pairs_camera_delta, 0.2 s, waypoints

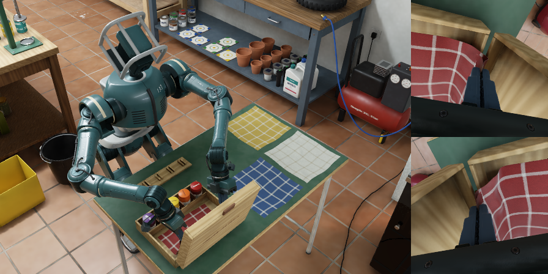R -78 359 1469, 41 78 47, -57 -19 80, 2. L 71 266 1575, 12 95 29, 69 12 -71, 2. Base. Camera 1333, 0 -76 -65

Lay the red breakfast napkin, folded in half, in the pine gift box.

R: position x=+2 y=+6 z=+2 rotation rx=-0.9 ry=+0.7 rz=-0.4 grip=+2 | L: position x=+3 y=+6 z=+2 rotation rx=-1.1 ry=+0.7 rz=-0.8 grip=-1 | base forward=+0 left=+0 turn_left=+0.0
